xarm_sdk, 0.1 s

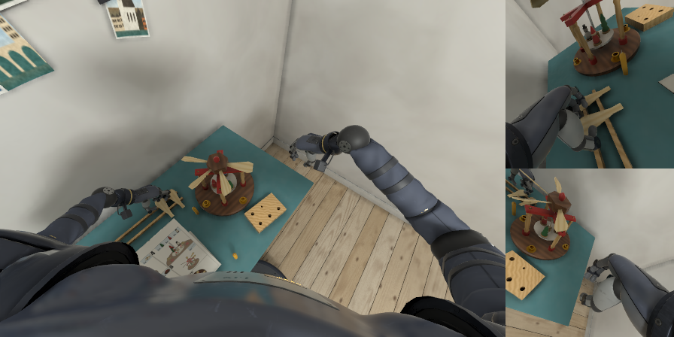R 520 -100 263, 5 -3 -100, 58 81 1, 30, tips 15 25 124, 24 69 125, 7 70 126, -9 40 65, -21 39 60. L 354 451 36, -8 -13 -99, -84 55 -1, 25, tips 16 -19 107, 16 -75 108, 6 -43 74, -10 -40 66, -21 -39 60. Base. Camera 118 11 817, 52 8 -85, 15 -99 0
right.set_servo_cartesian([520.2, -100.1, 262.9, 179.4, 3.3, 144.4])
right.set_gripper_position(263)
right.move_thumb(14.6, 24.5, 124.5)
right.move_index(23.5, 68.8, 125.2)
right.move_middle(6.7, 69.7, 125.7)
right.move_ring(-9.5, 40.5, 65.5)
right.move_little(-20.9, 39.3, 59.6)
left.set_servo_cartesian([353.5, 451.2, 35.6, -179.7, -9.1, -123.4])
left.set_gripper_position(217)
left.move_thumb(16.1, -19.3, 106.7)
left.move_index(16.3, -74.5, 107.6)
left.move_middle(6.3, -43.2, 73.9)
left.move_ring(-10.2, -40.1, 65.9)
left.move_little(-21.2, -39.1, 59.6)
base.move(0.0, 0.0, 0.0)

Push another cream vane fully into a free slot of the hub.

right.set_servo_cartesian([520.3, -100.3, 263.0, 179.4, 3.3, 144.4])
right.set_gripper_position(261)
right.move_thumb(14.8, 24.4, 124.5)
right.move_middle(6.6, 70.0, 125.6)
right.move_little(-20.7, 39.3, 59.7)
left.set_servo_cartesian([352.8, 450.1, 22.4, -179.7, -9.1, -123.4])
left.move_thumb(15.9, -19.5, 106.8)
left.move_index(16.1, -74.7, 107.9)
left.move_middle(6.3, -43.2, 73.5)
left.move_ring(-10.3, -40.2, 65.4)
left.move_little(-20.8, -39.0, 59.6)
base.move(0.0, 0.1, 0.0)
